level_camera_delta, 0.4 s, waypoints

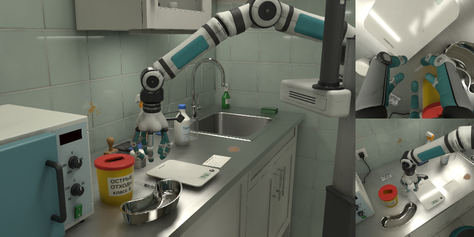R -88 389 1121, -2 100 4, -61 2 -79, 56, tips 0 -40 146, 33 -11 146, 20 28 146, -20 28 146, -33 -11 146. Camera 490, 0 23 97, 100 1 0

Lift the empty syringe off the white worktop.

R461557492502486503502t500502500i502499500m502502500r499502500l498499500
